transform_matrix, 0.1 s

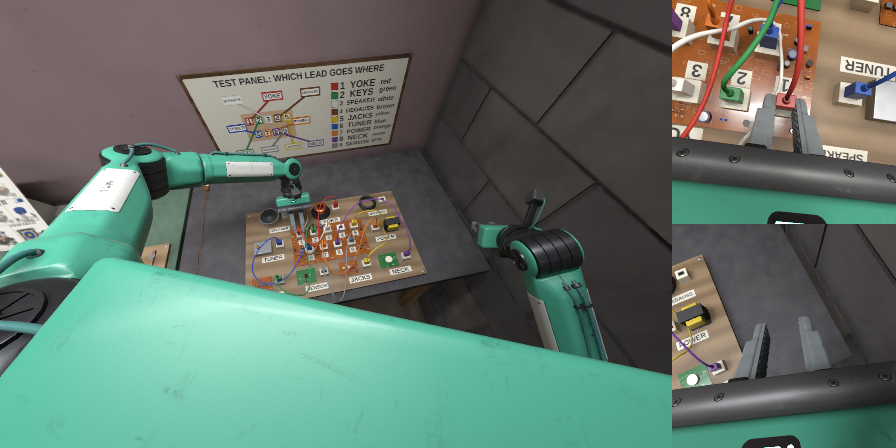R 499 -303 239, 71 0 -71, 10 -99 10, 30. L 497 225 55, -57 -24 -79, -39 92 0, 17. Base. Camera 122 13 738, 52 11 -85, 20 -98 0
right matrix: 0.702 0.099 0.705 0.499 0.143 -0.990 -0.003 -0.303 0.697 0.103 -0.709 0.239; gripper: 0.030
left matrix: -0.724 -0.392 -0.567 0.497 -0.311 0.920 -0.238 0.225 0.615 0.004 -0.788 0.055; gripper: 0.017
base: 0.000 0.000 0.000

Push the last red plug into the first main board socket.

right matrix: 0.703 0.099 0.704 0.499 0.142 -0.990 -0.003 -0.303 0.697 0.102 -0.710 0.239
left matrix: -0.726 -0.392 -0.565 0.497 -0.313 0.920 -0.237 0.225 0.613 0.005 -0.790 0.047; gripper: 0.000
